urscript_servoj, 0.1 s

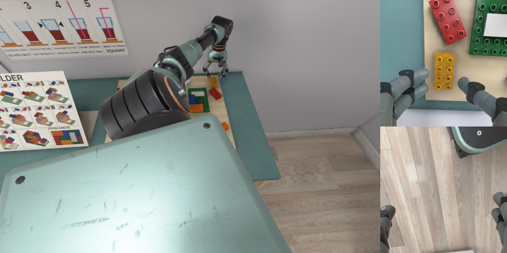R joints -27 19 100 17 -72 -67, 249 -332 608, 0 0 -100, 34 94 0, 126, tips 0 -75 146, 12 74 147, -12 74 147. L joints 27 58 49 49 -92 -49, 427 703 866, 0 0 -100, -96 27 0, 38, tips 0 28 145, 12 -27 146, -12 -28 147. Torso joints 702. Base. Head 71 55. Camera 75 69 1452, 19 53 -82, 94 -33 0
servoj([-0.4754, 0.3257, 1.7388, 0.3046, -1.2563, -1.1634]) # right
rq_move(0) # right
set_thumb([0.000, -0.075, 0.146]) # right
set_index([0.012, 0.074, 0.147]) # right
set_middle([-0.012, 0.074, 0.147]) # right
servoj([0.4759, 1.0045, 0.8534, 0.8502, -1.6044, -0.8623]) # left
rq_move(178) # left
set_thumb([0.000, 0.028, 0.145]) # left
set_index([0.012, -0.027, 0.146]) # left
set_middle([-0.012, -0.028, 0.147]) # left
set_torso([0.702])
set_base([0.000, 0.000, 0.0000])
set_head([1.2351, 0.9679])

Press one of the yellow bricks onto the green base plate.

servoj([0.4807, 0.9947, 0.8374, 0.8399, -1.5925, -0.8705]) # left
set_thumb([0.000, 0.027, 0.145]) # left
set_base([0.000, 0.000, 0.0002])
